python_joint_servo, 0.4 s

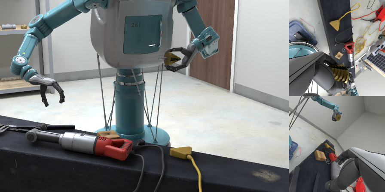R joints -38 40 35 87 -55 62 71, 253 -479 595, 25 20 -95, 69 65 32, 68, tips 15 5 124, 21 88 126, 4 88 125. L joints 32 23 -28 115 79 -80 126, 427 -4 777, -13 -99 9, 1 9 100, 53, tips 15 -13 124, 21 -82 125, 5 -81 126. Torso joints 143. Camera 1961 -900 1101, -86 43 -27, 45 89 0
right.servo_j([-0.667, 0.694, 0.619, 1.522, -0.953, 1.090, 1.245])
right.gripper.move(0.068)
right.move_thumb(0.015, 0.005, 0.124)
right.move_index(0.021, 0.088, 0.126)
right.move_middle(0.004, 0.088, 0.125)
left.servo_j([0.552, 0.409, -0.481, 2.000, 1.376, -1.403, 2.205])
left.gripper.move(0.053)
left.move_thumb(0.015, -0.013, 0.124)
left.move_index(0.021, -0.082, 0.125)
left.move_middle(0.005, -0.081, 0.126)
torso.move(0.143)

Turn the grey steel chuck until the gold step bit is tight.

right.servo_j([-0.699, 0.807, 0.576, 1.571, -1.067, 0.970, 1.363])
right.move_thumb(0.015, 0.006, 0.124)
right.move_middle(0.004, 0.089, 0.125)
left.servo_j([0.553, 0.409, -0.481, 2.002, 1.376, -1.403, 2.208])
left.gripper.move(0.037)
left.move_thumb(0.019, -0.063, 0.106)
left.move_index(0.020, -0.046, 0.115)
left.move_middle(0.005, -0.061, 0.120)
